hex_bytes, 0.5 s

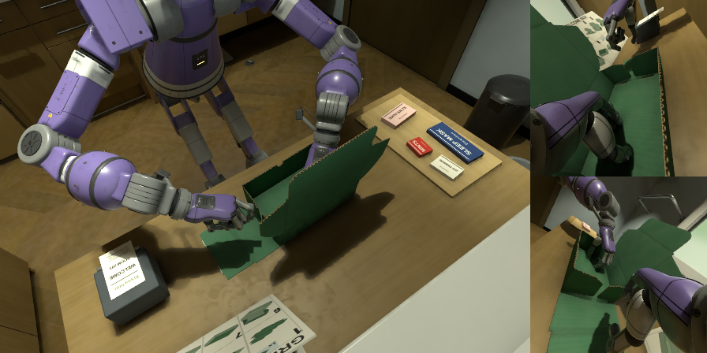R -128 644 350, 26 96 -8, 96 -26 11, 33, tips 15 13 110, 15 80 110, 7 43 74, -10 40 66. L 65 704 488, 0 100 -1, 34 1 94, 42, tips 15 -18 124, 21 -75 126, 4 -74 125, -13 -75 121. Base. Camera 722, -7 79 60, 100 9 0

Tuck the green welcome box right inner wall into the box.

67851FA4695579181CA6F800800800800800800800800800800800800800800800800800800B93800800800800800800800800800800800800800800800
